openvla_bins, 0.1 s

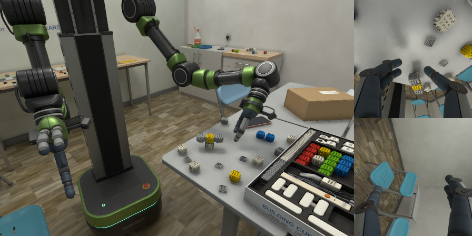R -225 104 393, 52 59 -62, 12 -76 -63, 126, tips 0 -75 146, 12 74 147, -12 74 147. L 230 60 756, -28 84 47, -39 35 -85, 46, tips 0 32 145, 12 -31 147, -12 -31 147. Base. Camera 1226, -2 -89 -45

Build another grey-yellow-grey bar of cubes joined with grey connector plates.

128 128 128 128 128 128 255 128 128 128 128 128 128 128 128 128 135 128 127 120 138 121 92 128 128 128 128 128 128 128 128 128 128 128 128
